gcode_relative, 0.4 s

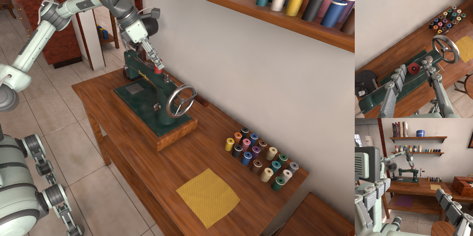R 422 -106 428, -12 99 -7, 97 10 -20, 116. L 299 696 315, 20 45 -87, 91 -41 0, 46. Camera 848 309 682, -53 48 -70, 64 77 5

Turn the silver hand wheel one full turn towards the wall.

T2 G91 G1 X7.4 Y-21.6 Z44.2 A0.5 B0.5 C-0.5 S45.6
